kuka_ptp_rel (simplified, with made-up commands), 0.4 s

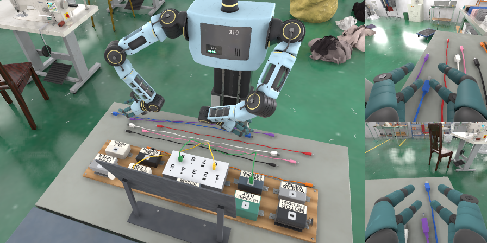R joints 57 60 -140 107 -152 99 96, 169 -517 70, -4 -91 -42, -100 5 0, 43, tips 18 -29 130, 19 30 131, -19 17 131, -19 -17 131. L joints 45 -8 -127 74 -97 113 124, 124 128 59, -27 87 -42, 95 30 0, 44, tips 19 30 131, 19 -30 131, -19 -14 131, -19 14 131. Torso joints 863. Base. Camera 1119 225 1085, -65 -29 -70, -33 94 -7

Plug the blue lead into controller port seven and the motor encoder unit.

R: PTP_REL {A1 -4.39, A2 1.38, A3 4.89, A4 -3.83, A5 -0.83, A6 -2.42, A7 -1.90}
R: GRIP(43.3)
L: PTP_REL {A1 -2.37, A2 -4.06, A3 2.26, A4 -10.93, A5 -0.01, A6 -0.36, A7 -3.88}
L: GRIP(43.9)
